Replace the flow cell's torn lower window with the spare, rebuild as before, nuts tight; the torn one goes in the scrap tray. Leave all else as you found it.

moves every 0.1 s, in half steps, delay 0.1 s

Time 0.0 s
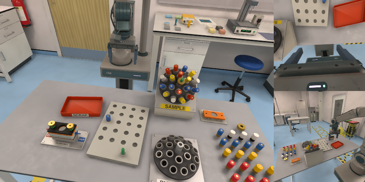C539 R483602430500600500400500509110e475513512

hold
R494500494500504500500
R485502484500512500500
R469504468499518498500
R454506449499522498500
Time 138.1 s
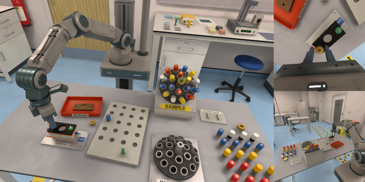C539 R414640360500600501567501426034e429564445

hold
hold
hold
R500500500500526500500
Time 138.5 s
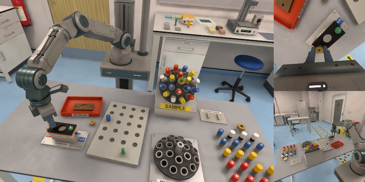C539 R414640360500600501566501425025e429564445

R500500500500574500500
R500500500500612500500
R500500500500624500500
R500500500500626500500
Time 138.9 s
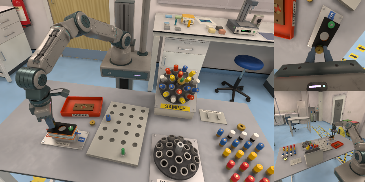C539 R414640360500600501528501404025e432563444

R500500500500626500500
R500500500500628500500
R500500500500628500500
R500500500500626500500
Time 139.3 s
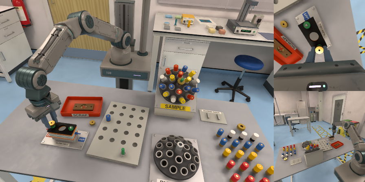C539 R414640360500600500442500418025e436561443

R500500500500626500500
R500500500500626500500
R500500500502626499500
R500500500502626499500
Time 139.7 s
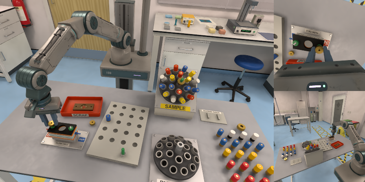C539 R414640360500600500400500494025e441560441

R500500500500628500500e517500493
R500500500500628500500
R500500500500626500500
R500500500500626500500
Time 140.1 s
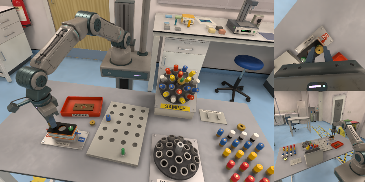C539 R414640360500600500433499575025e445560440

R500500500500626500500
R500500500500626500500
R500500500500626500500
R500500500500626500500
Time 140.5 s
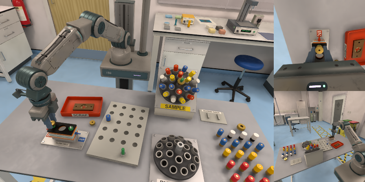C539 R414640360500600501516500599025e450561438

R500500500500628500500
R500500500500628500500
R500500500500626500500
R500500500500600500500
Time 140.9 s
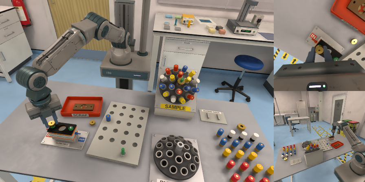C539 R414640360500600500588500548025e454562436

R500500500500552500500
hold
hold
R500500500500500500510
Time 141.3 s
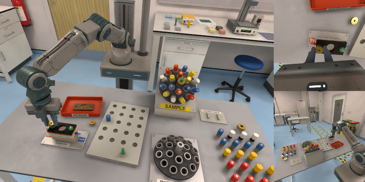C539 R414640360500600500600500505025e457563435

R500500500500500500509
R500500500500492500500
R498500501500450500500
R498500501500404500500
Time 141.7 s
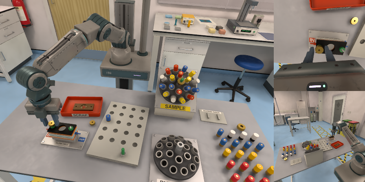C539 R414640360500600500600500507034e456563435

R498500501500378500500
R500500500500374500500
R500498500500374500500
R500498500500374500500
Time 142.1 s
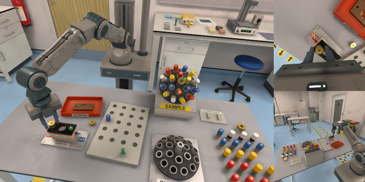C539 R414640360500600501567500574034e453561437

R500500500500374500500
R500500500500374500500
R500500500500374500500
R500500500500374500500
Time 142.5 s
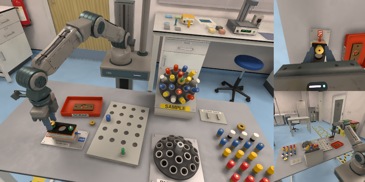C539 R414640360500600500484500599034e448560438

R501500502500372500500
R500500500500372500500
R500500500500374500500
R500500500500374500500
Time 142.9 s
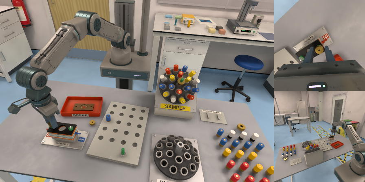C539 R414640360500600500413500549034e444560440

R500500500500374500500
R501500502500374500500
R500500500500374500500
R498500501500374500500
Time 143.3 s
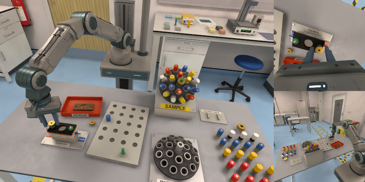C539 R414640360500600500407500463034e439561442

R500500500500374500500
R500500500498374501500
R500498500498374501500e472508509
R500498500500372500500
